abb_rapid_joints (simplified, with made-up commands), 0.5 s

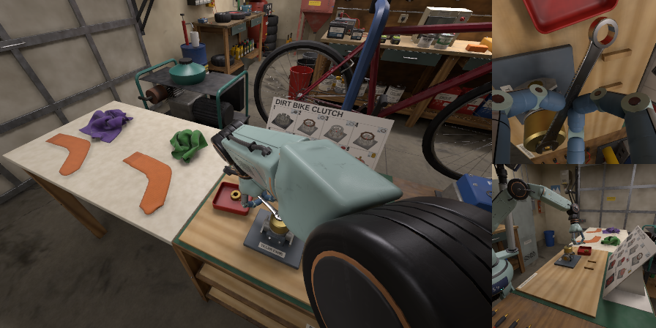R joints -59 33 77 -32 69 95, 364 443 120, 29 -20 -93, 87 -35 35, 6, tips 0 -19 131, 8 3 132, -3 5 132. Torso joints 205. Base. Camera 40 262 615, 57 45 -69, 62 -78 0
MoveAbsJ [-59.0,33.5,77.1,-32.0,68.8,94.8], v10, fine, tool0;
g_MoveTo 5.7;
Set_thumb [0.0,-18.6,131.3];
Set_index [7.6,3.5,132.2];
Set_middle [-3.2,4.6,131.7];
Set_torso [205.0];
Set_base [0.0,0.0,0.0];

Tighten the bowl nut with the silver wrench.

MoveAbsJ [-57.0,35.8,72.4,-30.3,73.3,100.4], v40, fine, tool0;
g_MoveTo 0.0;
Set_thumb [0.0,-6.3,125.3];
Set_index [-7.5,-4.1,119.1];
Set_middle [9.1,-5.2,118.3];
